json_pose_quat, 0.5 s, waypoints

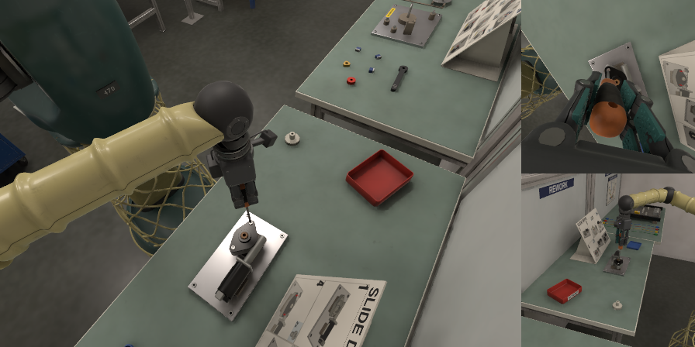R 685 37 217, 0 0 -100, 86 -50 0, 30. Camera 960 -134 746, -44 36 -83, 71 70 -8
{"arm": {"position": [0.685, 0.037, 0.217], "rotation": [0.002, 0.867, 0.499, -0.001], "gripper": 0.030}}

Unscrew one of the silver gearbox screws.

{"arm": {"position": [0.685, 0.036, 0.211], "rotation": [0.002, 0.729, 0.684, 0.001], "gripper": 0.021}}
